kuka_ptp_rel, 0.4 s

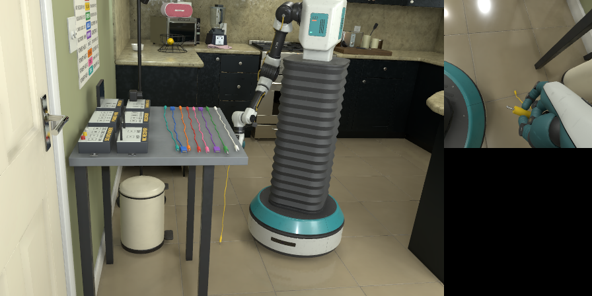R joints -13 13 57 34 -36 -7, 147 -308 517, -41 26 -87, 88 -14 -46, 0, tips 10 61 113, 16 82 108, 6 46 74, -10 41 66, -22 39 60. Torso joints 409. Base. Camera 2174 383 1338, -87 -36 -34, -40 92 6

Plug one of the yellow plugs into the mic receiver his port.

PTP_REL {A1 -0.40, A2 -0.09, A3 0.62, A4 -1.05, A5 -0.04, A6 0.94}
SET_torso({t1 3.8})
